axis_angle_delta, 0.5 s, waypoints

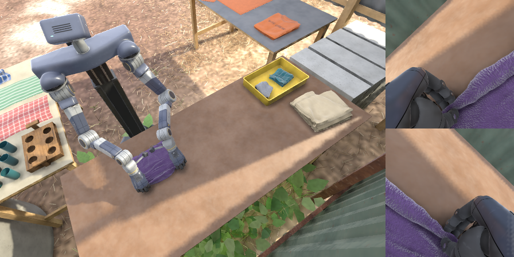R 640 -54 814, -1 0 -100, 100 7 -1, 1, tips 15 41 122, 21 57 125, 4 57 124, -13 53 122, -28 56 109. L 629 157 814, 1 1 -100, -100 -2 -1, 1, tips 16 -42 122, 21 -58 125, 4 -58 124, -13 -54 122, -28 -56 109. Base. Camera 1130 97 1959, -50 20 -84, 50 86 -9

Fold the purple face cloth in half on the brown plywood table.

right position: -0.5 0.0 2.0; rotation: -0.23 0.96 -0.13 0.2; gripper: 0.0; thumb: 0.1 0.7 -0.3; index: 0.0 -0.6 -0.2; middle: 0.0 -0.2 -0.1; ring: 0.0 0.0 0.0; little: 0.0 0.0 0.0
left position: -0.5 0.0 1.9; rotation: 0.13 0.99 -0.04 0.3; gripper: 0.0; thumb: 0.0 -0.7 -0.2; index: 0.0 0.7 -0.2; middle: 0.0 0.1 0.0; ring: 0.0 -0.1 0.0; little: 0.0 -0.1 0.0
base: 0.0 0.0 0.0
